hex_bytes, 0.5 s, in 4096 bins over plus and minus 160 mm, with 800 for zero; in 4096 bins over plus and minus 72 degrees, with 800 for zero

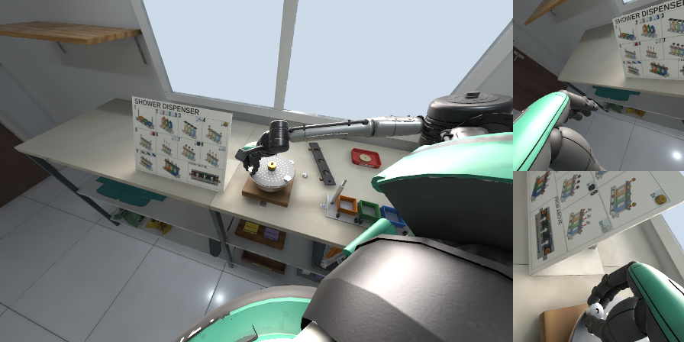R -11 445 431, 0 100 -1, -56 1 83, 12, tips 16 34 124, 24 59 125, 6 63 125, -10 42 56, -22 41 51. L -361 163 127, 0 100 0, 53 0 -85, 96, tips 15 12 123, 21 -106 124, 4 -106 125, -13 -107 122, -28 -104 102. Base. Head -32 45. Camera 554, 1 72 69, 100 -2 0

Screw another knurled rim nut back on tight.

7FB82C8017F6806E4CFF48008008008008008008008008007F480B7F67FA80F7EF800800800800800800000800800800800800800800800800800800800800800800800800800800800
